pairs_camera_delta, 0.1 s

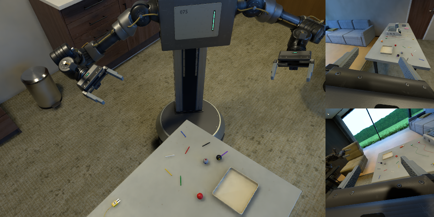R -196 -73 875, 85 43 -31, -52 78 -35, 110. L 487 -121 886, -41 80 -43, -82 -13 56, 110. Camera 868, -7 -67 -74

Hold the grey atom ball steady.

L: grip=-40
